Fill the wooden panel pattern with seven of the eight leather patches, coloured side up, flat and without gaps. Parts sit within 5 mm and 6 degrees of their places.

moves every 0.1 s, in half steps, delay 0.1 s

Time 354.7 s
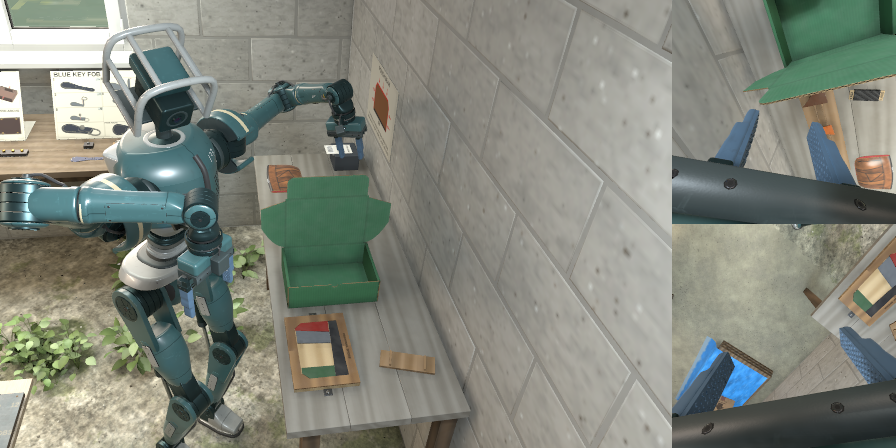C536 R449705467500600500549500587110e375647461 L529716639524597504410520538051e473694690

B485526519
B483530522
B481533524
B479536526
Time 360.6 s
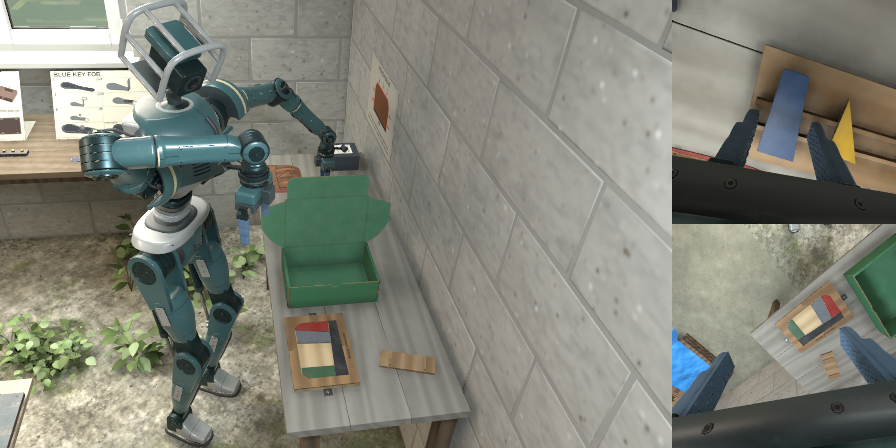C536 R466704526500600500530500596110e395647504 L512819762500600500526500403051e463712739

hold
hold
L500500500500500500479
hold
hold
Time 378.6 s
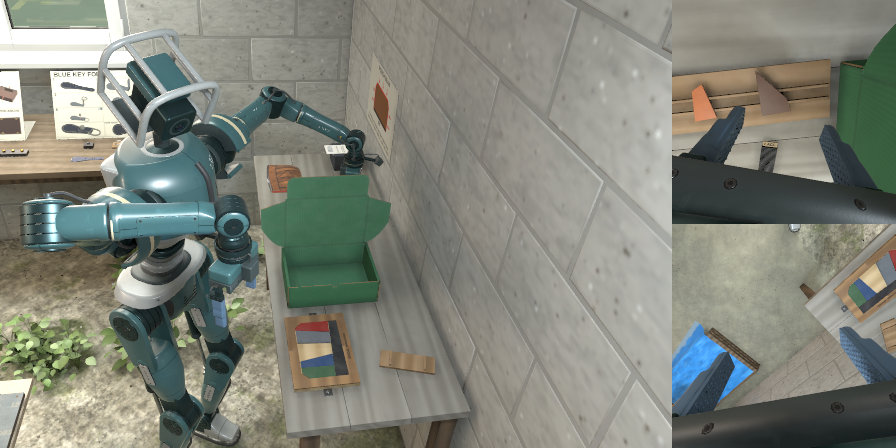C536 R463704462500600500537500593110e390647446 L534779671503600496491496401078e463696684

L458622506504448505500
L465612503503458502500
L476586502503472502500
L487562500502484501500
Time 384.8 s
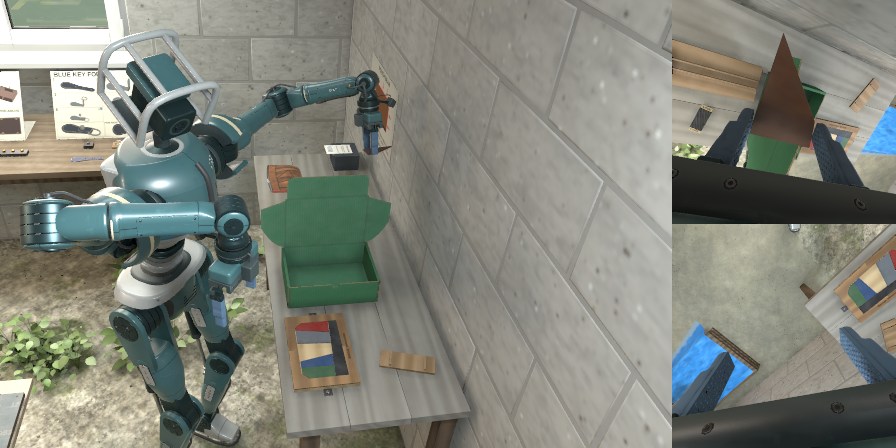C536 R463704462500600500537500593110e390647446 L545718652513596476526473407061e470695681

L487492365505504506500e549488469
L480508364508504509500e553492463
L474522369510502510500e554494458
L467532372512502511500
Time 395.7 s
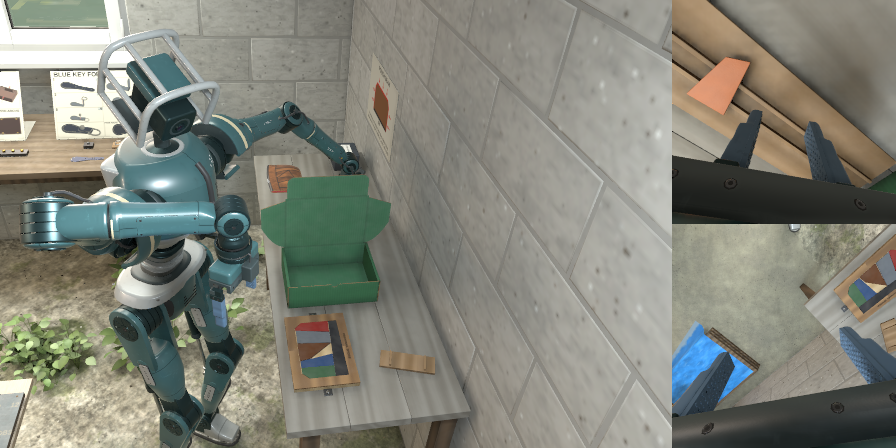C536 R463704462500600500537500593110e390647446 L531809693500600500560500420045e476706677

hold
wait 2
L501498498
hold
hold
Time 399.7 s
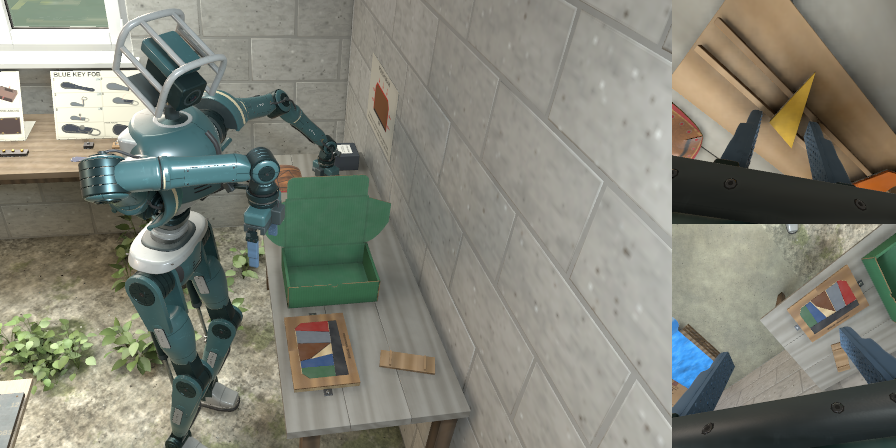C536 R473704507500600500526500597110e402647483 L512819744500600500568500427045e464713718

hold
hold
hold
hold
L500496500500500500495
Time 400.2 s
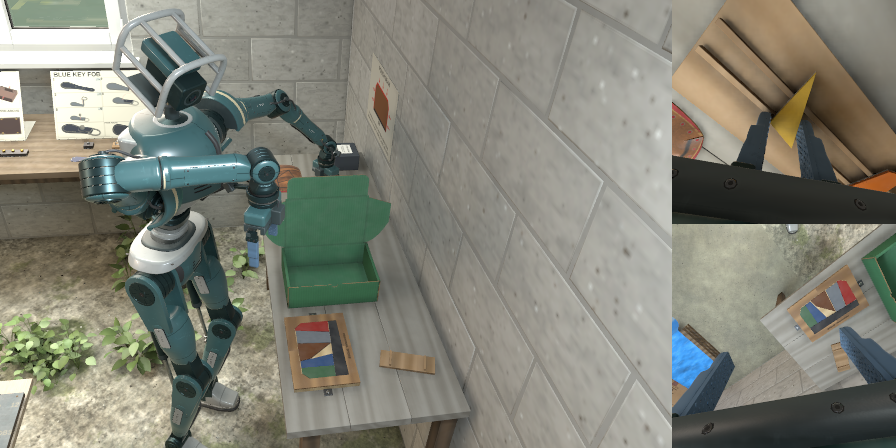C536 R473704507500600500526500597110e402647483 L512819744500600500568500427028e464713718

L500476500
L501454498
L501446498
L500454500
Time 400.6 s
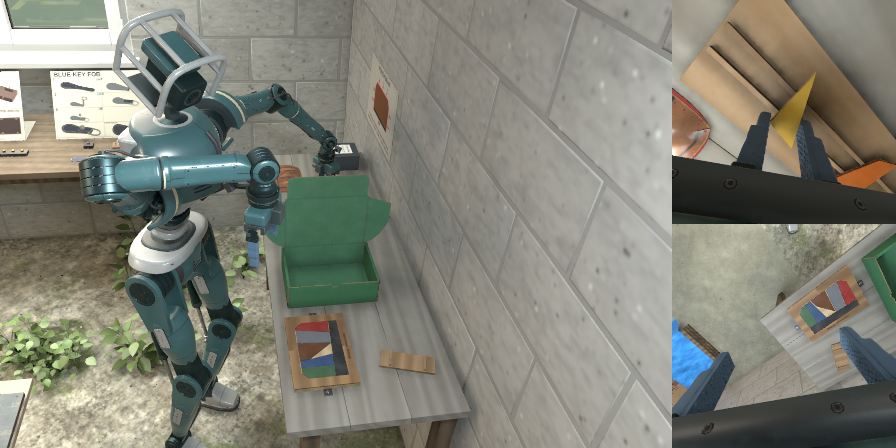C536 R473704507500600500526500597110e402647483 L512813744500600500568500427028e462709720

L500472500
L500490500
hold
hold
hold
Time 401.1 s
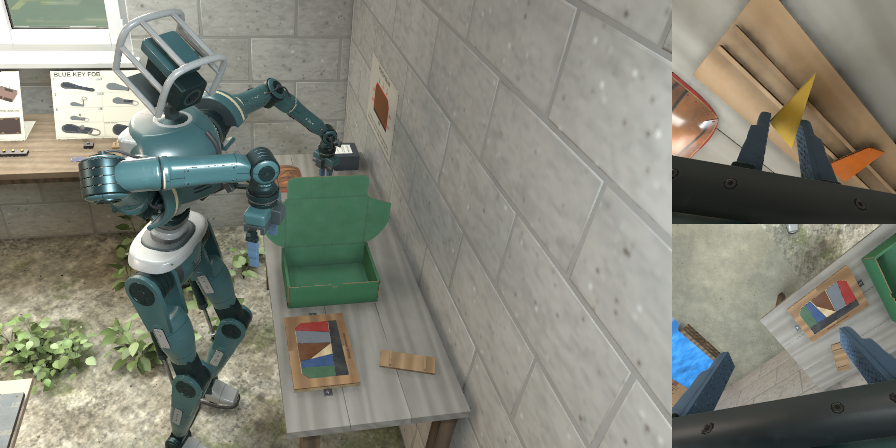C536 R473704507500600500526500597110e402647483 L512808744500600500568500427028e459705722

hold
B501498499
B503493496
B506486492
B509479488
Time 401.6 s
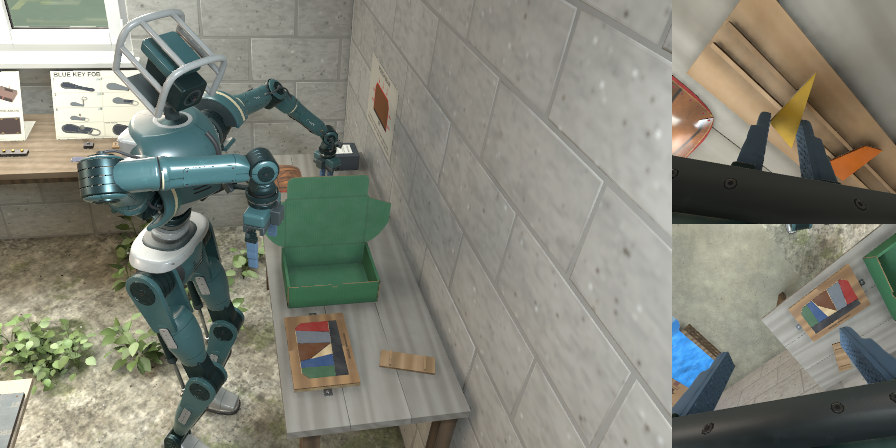C536 R472704505500600499527501596110e402647481 L514808742500600500568500427028e460705721

B512473485
B513469482
B514466481
B514465480
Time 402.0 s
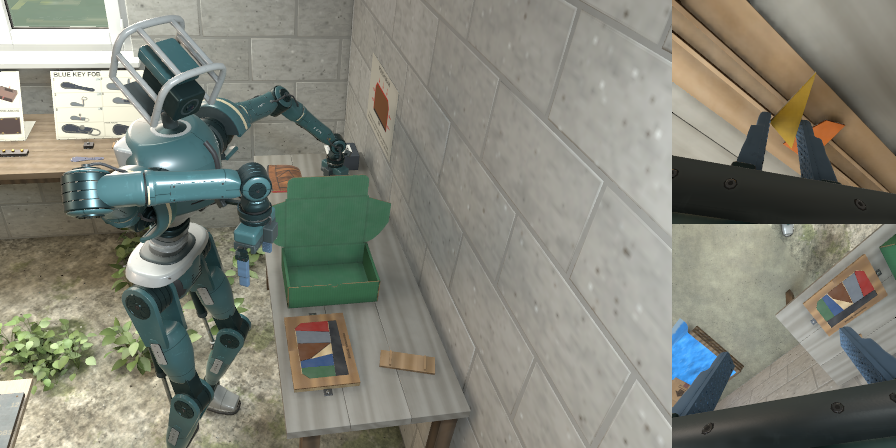C536 R470704489500600500531500595110e398647470 L522808724500600500564500424028e466705707

B514466481
B514469482
B512473484
B509478487
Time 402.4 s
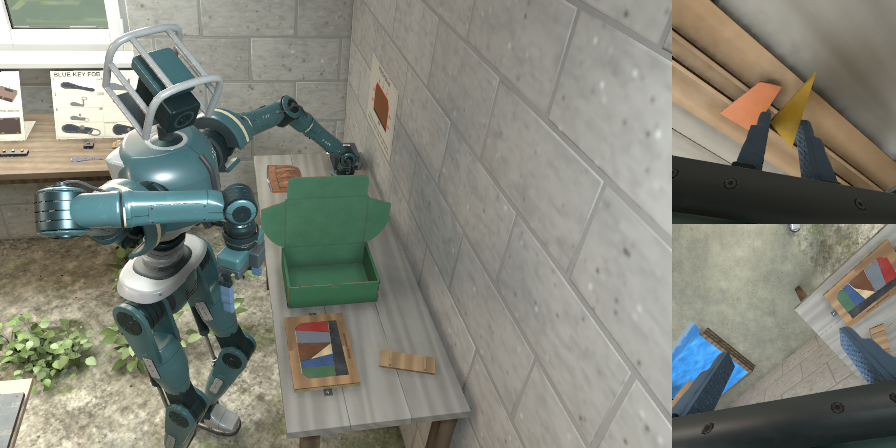C536 R465704470500600500536500593110e393647455 L530808702500600500560500420028e474705687

B506484491
B503492496
hold
hold
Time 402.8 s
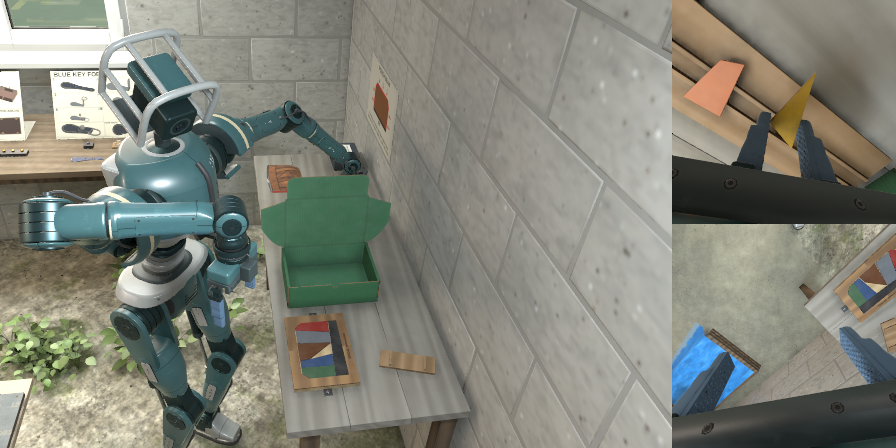C536 R463704462500600500538500592110e389647447 L533808692500600500558500419028e477705678

hold
hold
hold
hold
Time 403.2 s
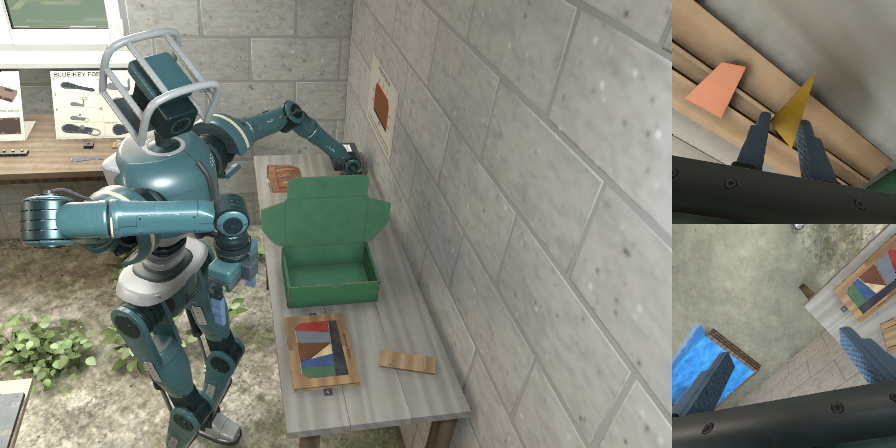C536 R463704463500600500538500592110e390647448 L533808693500600500558500419028e477705678

hold
L508468486
L517434471
L526404459498502499500
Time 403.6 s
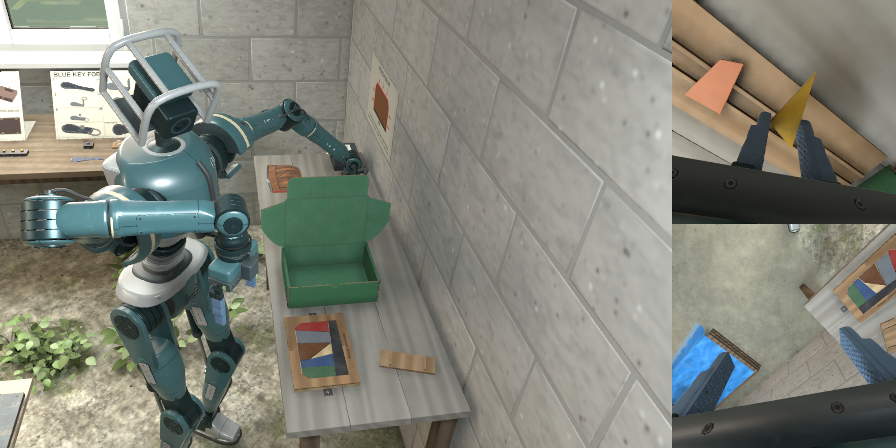C536 R463704463500600500538500592110e390647448 L534804691500600500558500419028e476704679

L529388452497504500500
L529380449497508500500
L528374446496510499500
L527374448496514499500
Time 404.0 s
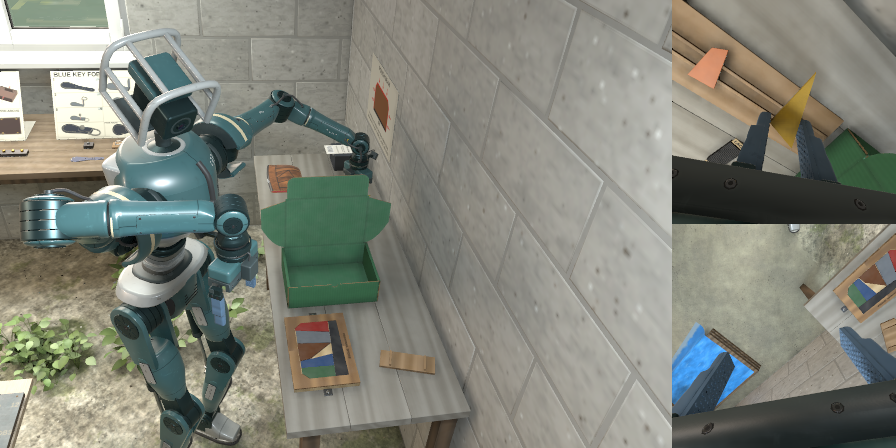C536 R463704463500600500538500592110e390647448 L540780681501600499555499416028e470699682

L524374448494520498500
L520372450492526497500
L516368449489534494500
L513370447489542492500
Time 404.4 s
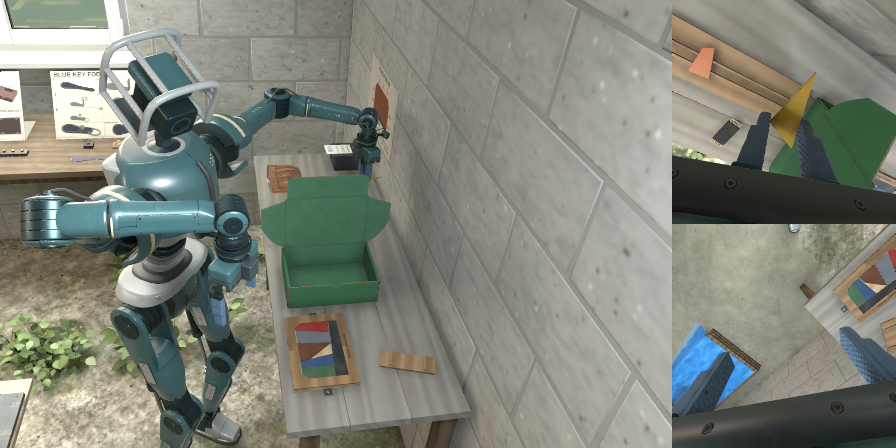C536 R463704463500600500538500592110e390647448 L544753671503600494541494409028e468697683

L508372440488550489500
L503380430491558483500
L501392416493560480500
L501412396501556478500
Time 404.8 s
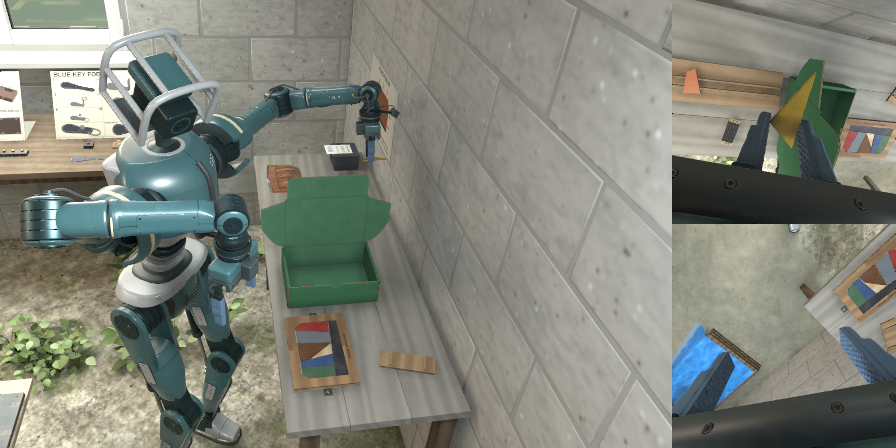C536 R463704463500600500538500592110e390647448 L545726658510598485504485401028e470695682

L502436381507550480500
Re500500500 L502468371514544485500e547484471
L499494366519542492500e556484462
L490526374523544500500e564488453
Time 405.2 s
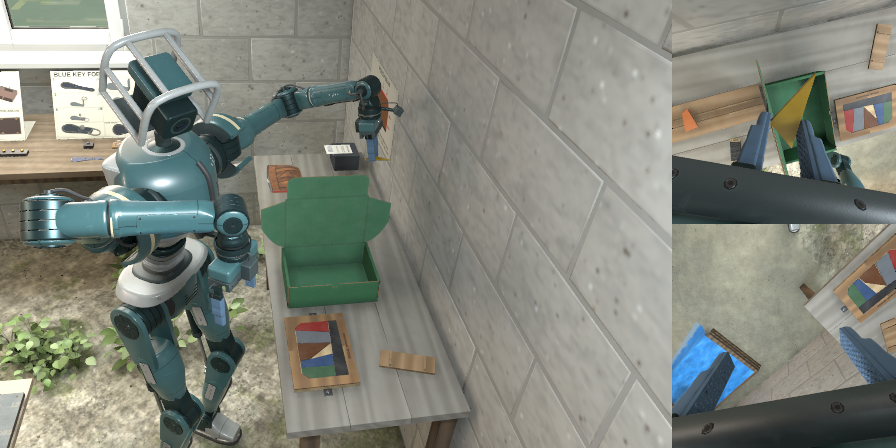C536 R463704463500600500538500592110e390647448 L545715633517598488468494406028e477693678

L481554380525550507500e563492447
L475568388524554511500
L468574390520560513500
L462576388515566514500
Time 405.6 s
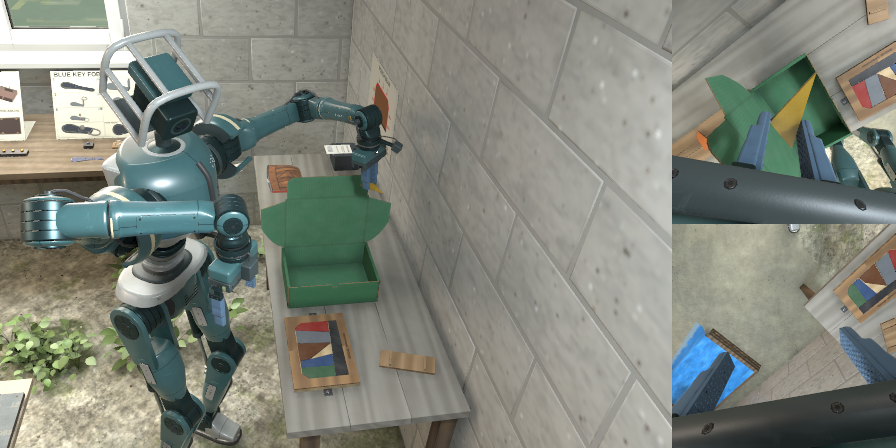C536 R463704463500600500538500592110e390647448 L541726608510599501435507424028e491691667

L462574388510568513500
L462568388506568512500
L460564387503570510500
L460562387501570508500
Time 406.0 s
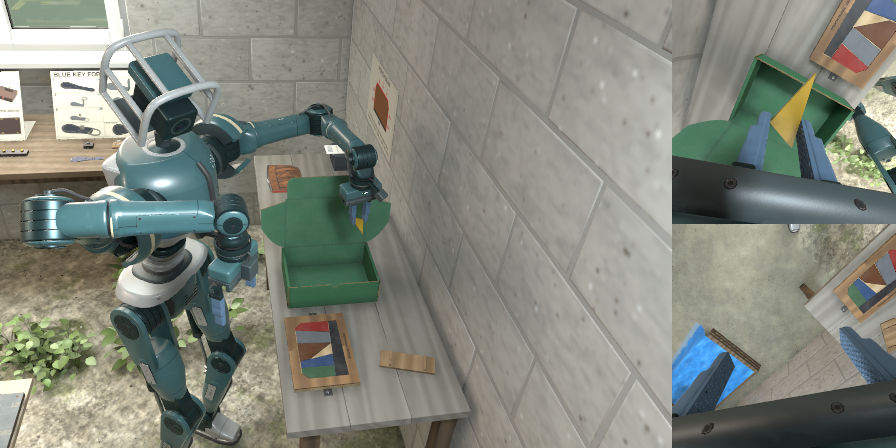C536 R463704463500600500538500592110e390647448 L533741584503600506406505465028e502694652

L460566387498572509500
L461576390495570506500e529528412
L464582395495566504500
L467592405496562502500
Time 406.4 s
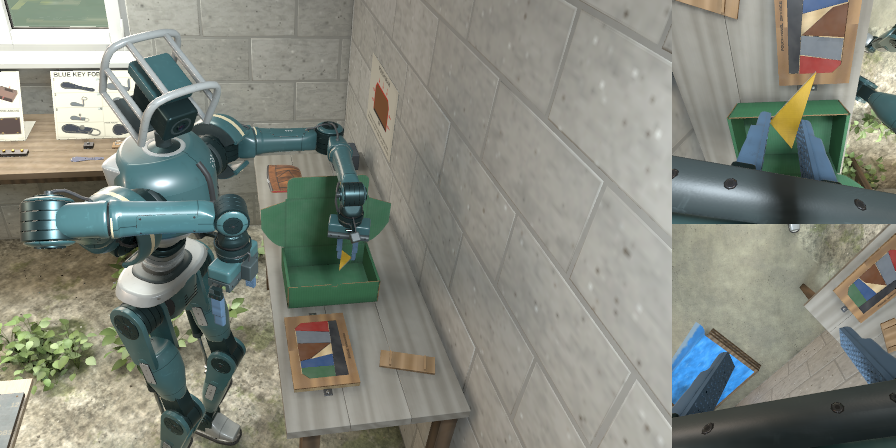C536 R463704463500600500538500592110e390647448 L525756560500600504401500516028e510700634

L468604410496558502500
L475612423494548501500
L480618437494540501500
L484628452496532499500
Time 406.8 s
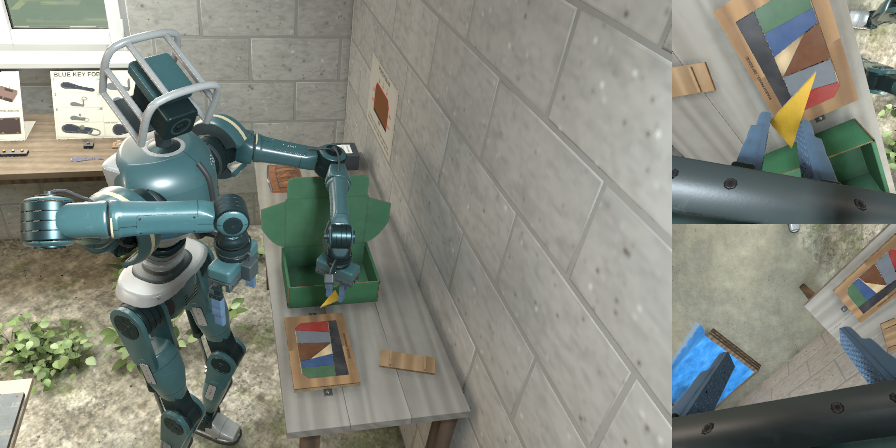C536 R463704462500600500538500592110e390647448 L519778542500600502415499553028e512710616

L486634462496524499500
L494628475497514498500
L497616488498508499500
L499590494498504499500
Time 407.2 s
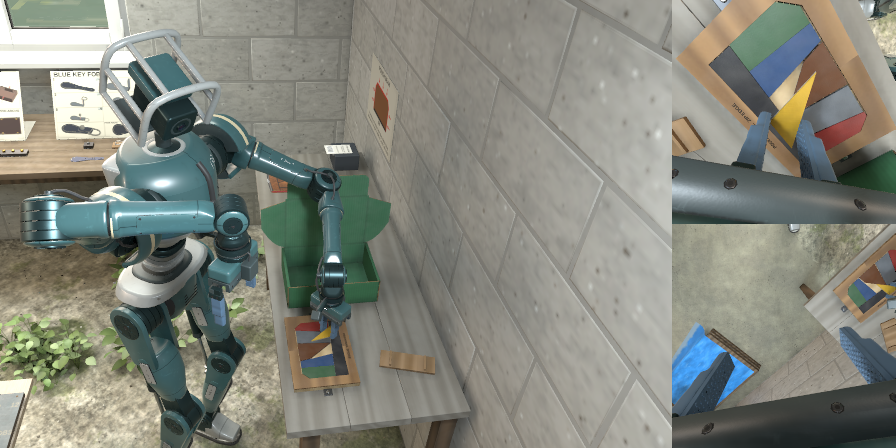C536 R463704463500600500538500592110e389647448 L516805535500600500425500566028e508724606

L503560500
L503528502
L500510503
L502500501
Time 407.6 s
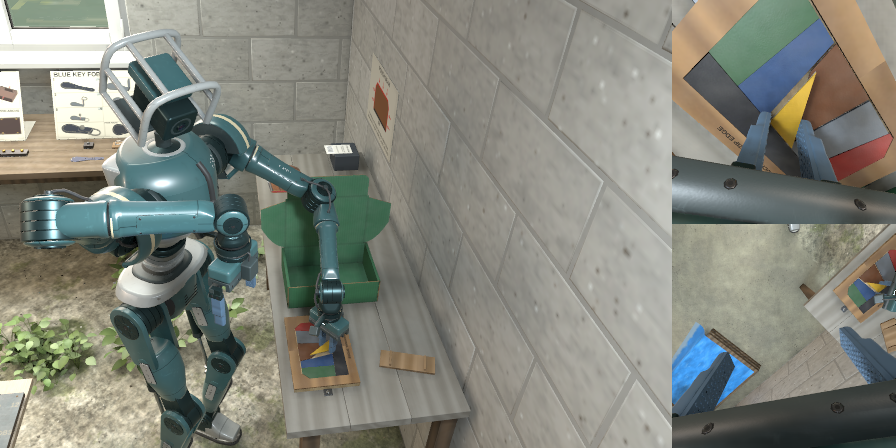C536 R463704463500600500538500592110e389647448 L516816534500600500426501567028e504731602

hold
hold
L506506499
L510512500
L507512500
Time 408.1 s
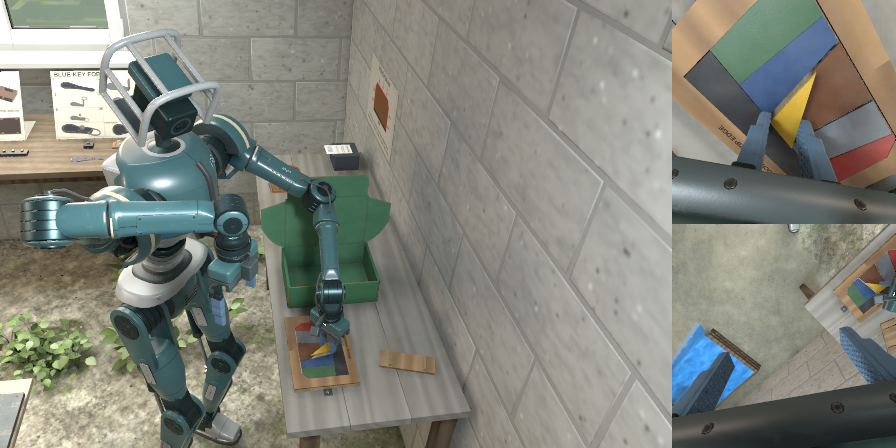C536 R463704463500600500538500592110e389647448 L517817534500600500426500567028e504731602

L503508500
L500506500
hold
hold
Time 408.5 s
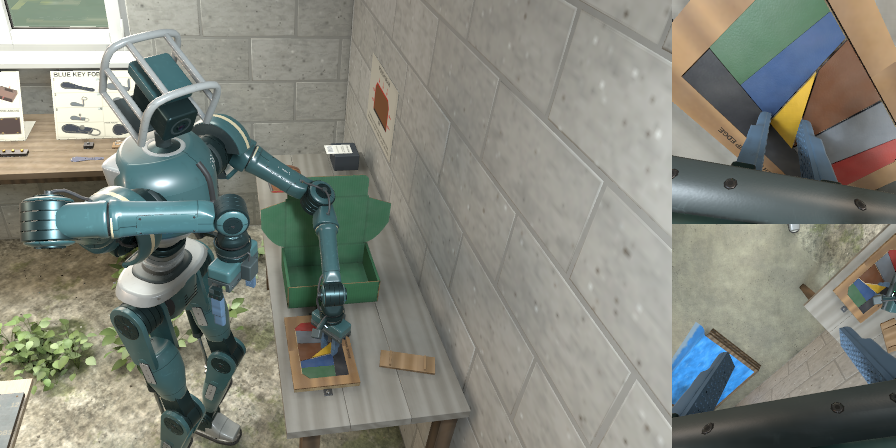C536 R463704463500600500538500592110e389647448 L517819534500600500426501567028e503732601

hold
L500500500500502500510
L500500500500502500507
hold
hold
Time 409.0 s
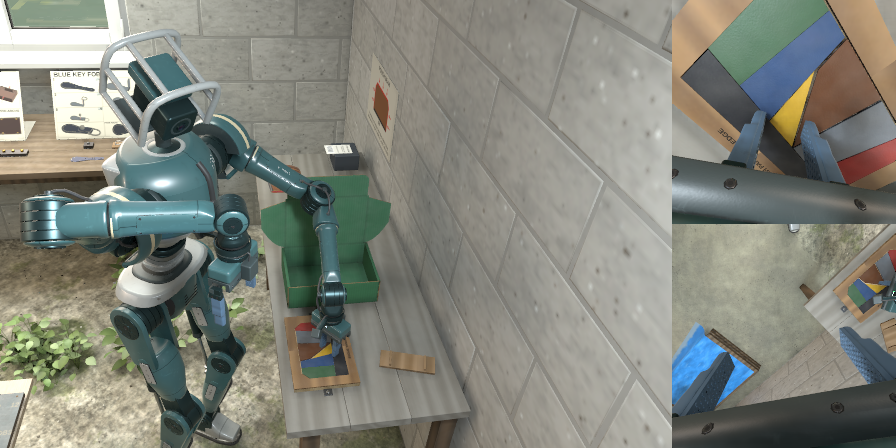C536 R463704463500600500538500592110e389647448 L517819534500600500426501568035e503732601

L500486500500500500509
L500458500
L500442500500498500512
L500442500
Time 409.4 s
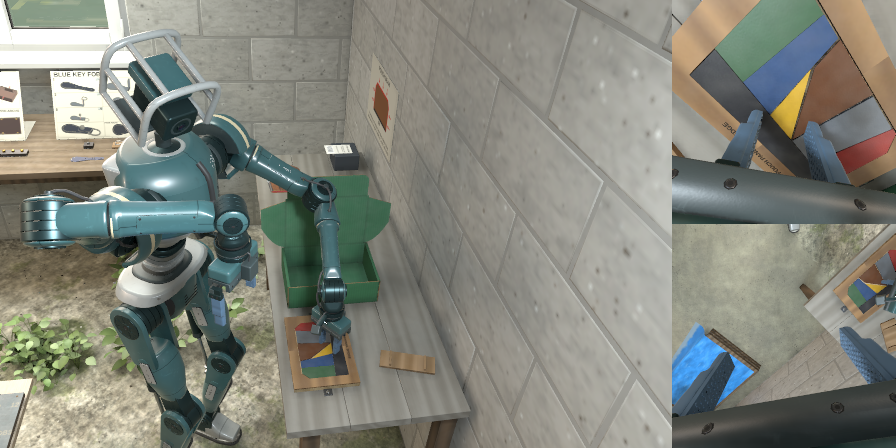C536 R463704463500600500538500592110e389647448 L517813534501600500426501567048e504730602

L500460500
hold
L500496500
hold
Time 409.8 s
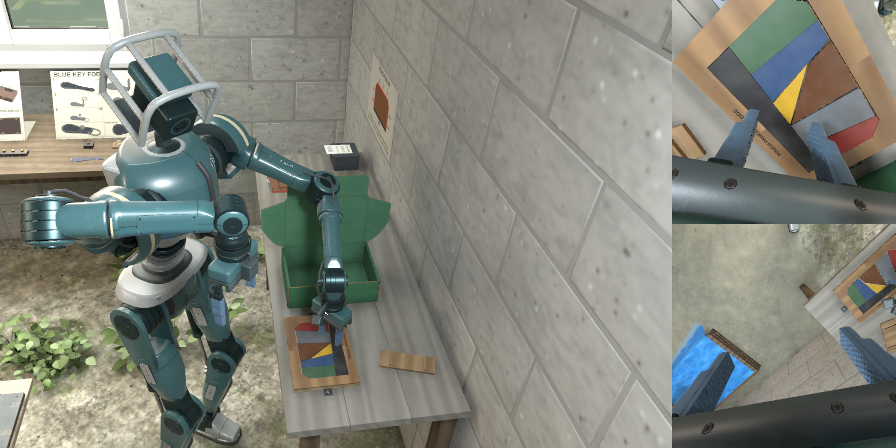C536 R463704463500600500538500592110e389647448 L517807534501600500426501567051e507726604

hold
L491474496500502500509
L482444491502500501523
L477418487
L474406485500500500517
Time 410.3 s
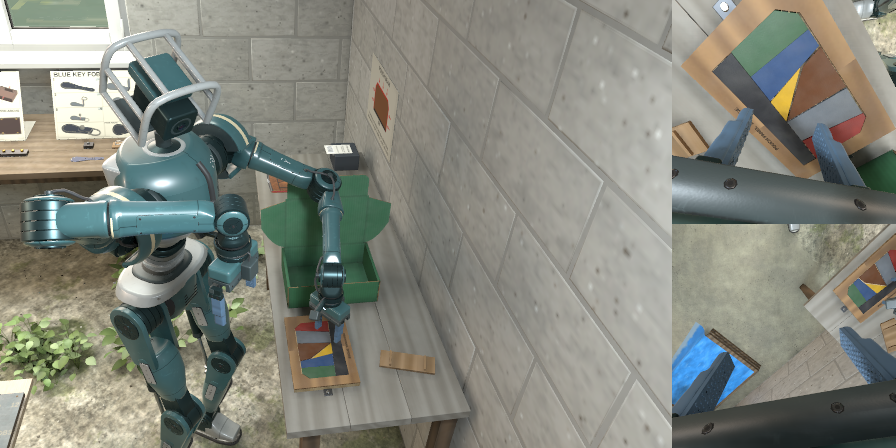C536 R463704463500600500538500592110e390647448 L515799533500600500426500567067e508723605

L472402484
L471410485
L477426487502500501500
L484450491
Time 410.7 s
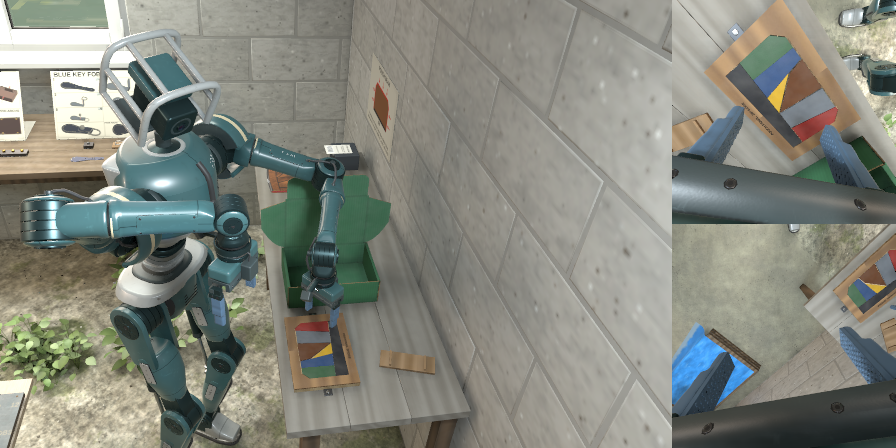C536 R463704463500600500538500592110e390647448 L509779530501600500426501567080e510714605

L494474495
hold
hold
L500500500
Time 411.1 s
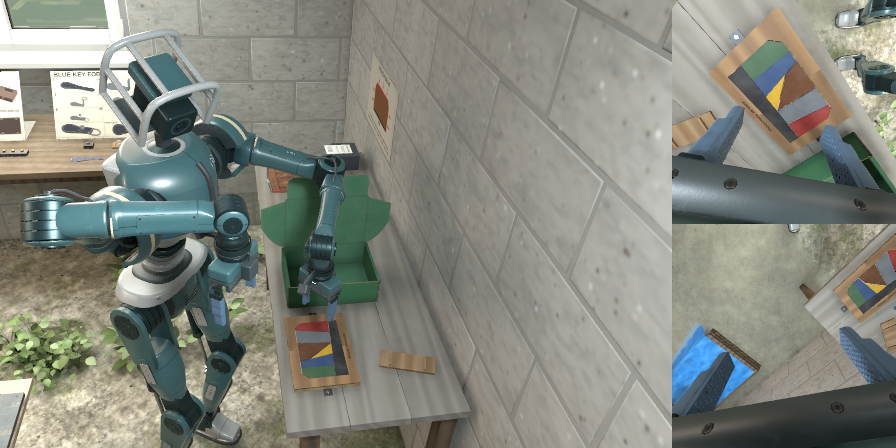C536 R463704463500600500538500592110e390647448 L507774529500600500426500567080e511711604

hold
hold
hold
hold
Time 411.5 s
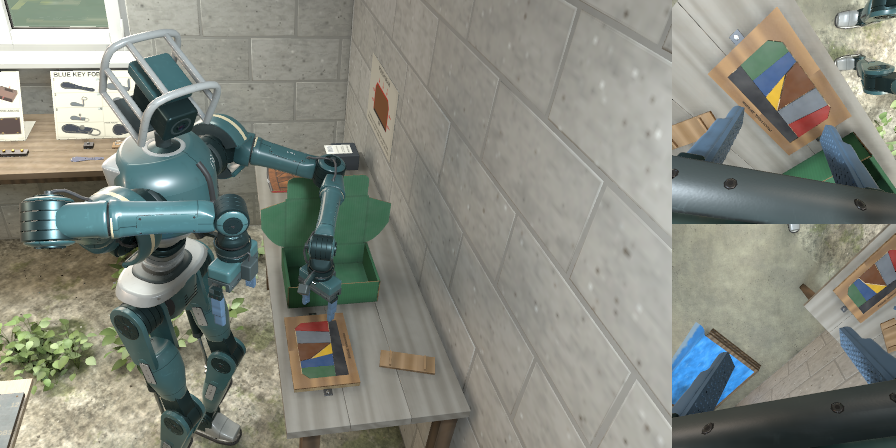C536 R463704463500600500538500592110e389647448 L507774529500600500426500567080e511711604

hold
hold
hold
hold
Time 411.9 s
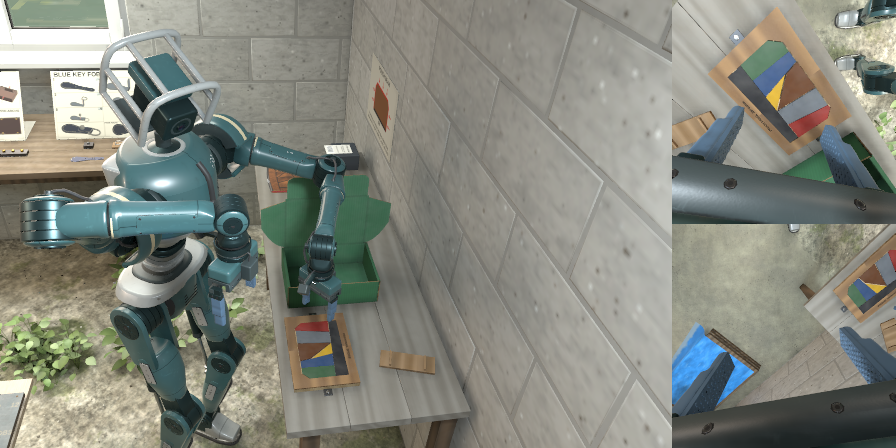C536 R463704463500600500538500592110e389647448 L507774529500600500426500567080e511711604

done
